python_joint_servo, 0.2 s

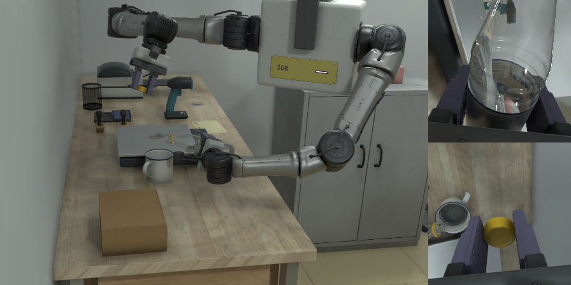R joints 96 77 -88 130 73 -88 -167, 442 -377 303, 40 -15 -91, 56 -75 36, 30. L joints 42 -9 -76 63 -51 76 -22, 286 -248 96, -82 -58 0, -17 24 95, 56. Torso joints 433. Base. Camera 1784 320 707, -88 -31 -35, -35 94 3
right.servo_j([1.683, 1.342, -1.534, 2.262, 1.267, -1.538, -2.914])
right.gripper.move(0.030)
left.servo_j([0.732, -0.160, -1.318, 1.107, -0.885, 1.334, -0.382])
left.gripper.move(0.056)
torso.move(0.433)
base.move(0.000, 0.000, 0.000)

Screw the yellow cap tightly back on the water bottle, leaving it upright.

right.gripper.move(0.024)
left.servo_j([0.727, -0.177, -1.298, 1.088, -0.910, 1.347, -0.514])
left.gripper.move(0.054)
